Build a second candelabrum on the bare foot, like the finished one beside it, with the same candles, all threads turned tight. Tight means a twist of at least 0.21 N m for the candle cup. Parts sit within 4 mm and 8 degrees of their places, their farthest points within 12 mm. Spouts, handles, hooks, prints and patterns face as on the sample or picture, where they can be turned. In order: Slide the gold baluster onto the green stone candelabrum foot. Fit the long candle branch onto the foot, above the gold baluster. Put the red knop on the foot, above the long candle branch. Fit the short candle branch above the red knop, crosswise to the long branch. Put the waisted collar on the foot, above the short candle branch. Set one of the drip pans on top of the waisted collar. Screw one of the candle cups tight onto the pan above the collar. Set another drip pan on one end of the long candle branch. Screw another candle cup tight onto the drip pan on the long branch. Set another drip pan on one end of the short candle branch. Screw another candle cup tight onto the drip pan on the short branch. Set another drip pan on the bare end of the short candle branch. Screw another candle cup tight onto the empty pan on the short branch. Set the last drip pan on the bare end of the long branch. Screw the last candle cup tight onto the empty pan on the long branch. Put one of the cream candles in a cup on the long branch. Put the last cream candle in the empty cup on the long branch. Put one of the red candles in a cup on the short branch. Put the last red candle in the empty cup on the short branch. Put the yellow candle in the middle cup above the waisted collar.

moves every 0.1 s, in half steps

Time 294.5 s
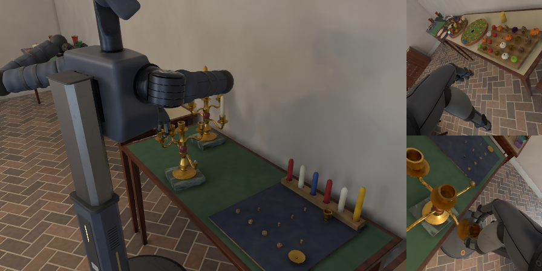C526 R451653565483597519564526428029t515525625i524568625m506569625r490541562l478540556e515595553 L340615641500600500519500402096t515512623i521394624m504394625r487393622l472396602e304591551

R500500500500506500500t499506500m500495500
R500500500500512500500t500505498i500499499m500498499
R497500500500526500500t501511497i499497499m500496498r500500498l500500498
R496500498500562500500t502516495i499494498m500494497r500500497l501500497
R496500498500596500500m500493497e521502485
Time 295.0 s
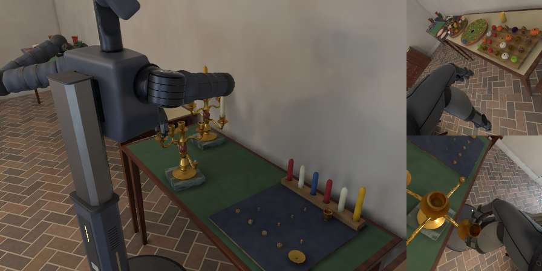C526 R451653565491597524536526410026t515527624i524567625m506568625r490540564l479539557e516598552 L340615642500600500519500402096t515512623i521394624m504394625r487393622l472396602e304591551

R496500498500614500500i499493498m500492497r500500497l501501497e530494480
R494500500501618502500r500500497
R496500501501618502500t502513497l500500498e536534459
R497500503500616500500r500501497l500500498
R495500504500616500500
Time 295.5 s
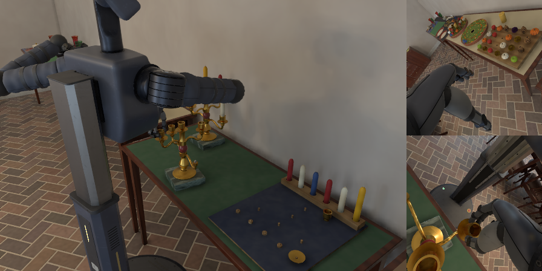C526 R451654565517597519437526426026t516527624i524567625m506569625r490541560l479540554e525602544 L340615641500600500519500402096t515512623i521394624m504394625r487393622l472396602e304591551

R497500505502618499500r500501497l500501498
R500500506502618499500
R500500506500618500500
R501500507500618500500t500513497r500501498l500501498
R502500506502616499500
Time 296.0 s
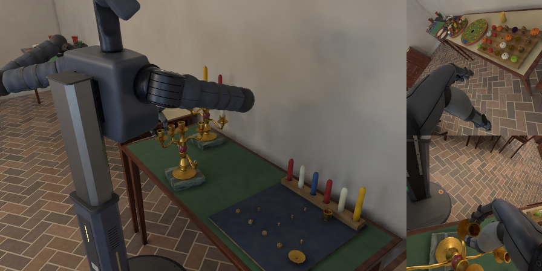C526 R451654565525597493406526522026t516527624i524567625m507568625r490542557l478541552e533607533 L340615641500600500519500402096t515512623i521394624m504394625r487393622l472396602e304591551

R504500505502616499500e505530472
R505500506500618500500
R505500506500618500500
R507500505502614499500
R505500503502592499500e476522515
